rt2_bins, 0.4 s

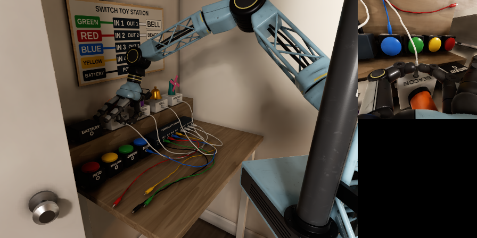R 584 565 166, -25 26 -93, -65 67 36, 3, tips 0 -16 159, 30 127 155, 0 11 161, -30 126 155. Base. Camera -346 504 528, 92 -17 -35, -18 -98 0

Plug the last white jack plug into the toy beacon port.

0 130 131 129 128 128 128 255 128 128 128 128 128 128 128 128 128 128 128 128 128 128 128
